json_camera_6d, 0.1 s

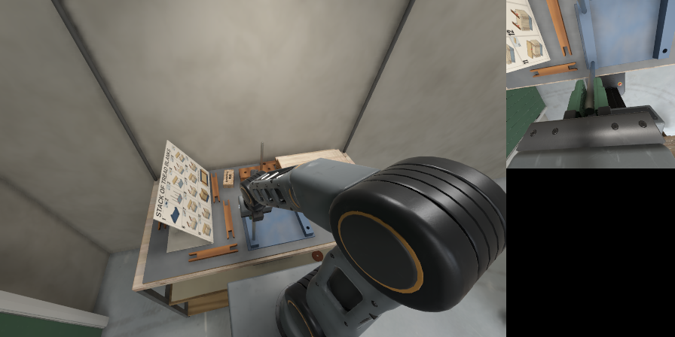R 2 149 639, -5 53 85, 98 -15 15, 14. Base. Head -12 46. Camera 817, 0 -70 -72
{"arm": {"position": [0.002, 0.149, 0.639], "rotation": [-0.205, -0.837, 0.507, 0.978, -0.151, 0.146], "gripper": 0.014}, "base": [0.000, 0.000, 0.000], "head": [-0.203, 0.798]}

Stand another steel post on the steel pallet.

{"arm": {"position": [0.002, 0.152, 0.643], "rotation": [-0.206, -0.837, 0.507, 0.978, -0.152, 0.146], "gripper": 0.000}, "base": [0.000, 0.000, 0.000], "head": [-0.204, 0.797]}
